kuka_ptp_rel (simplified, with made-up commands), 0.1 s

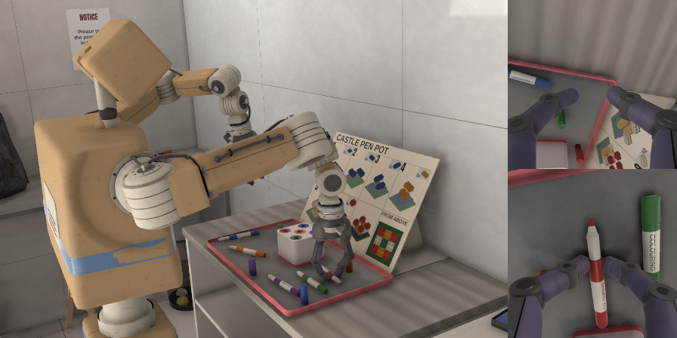R joints 105 5 -121 71 -65 21 -11, 468 -148 821, 0 0 -100, -98 20 0, 9, tips 0 -10 145, 0 16 146. L joints 115 33 -102 91 -84 9 -13, 481 270 956, 22 0 -98, 92 32 20, 25, tips 0 21 146, 0 -20 146. Torso joints 433. Base. Camera -198 -1173 1439, 41 87 -27, 89 -44 -7

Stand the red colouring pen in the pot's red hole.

R: PTP_REL {A1 1.62, A2 0.25, A3 0.73, A4 0.76, A5 -1.17, A6 0.94, A7 0.14}
R: GRIP(0.0)
L: PTP_REL {A1 0.01, A2 0.03, A3 0.02, A4 0.08, A5 -0.01, A6 -0.01, A7 0.05}
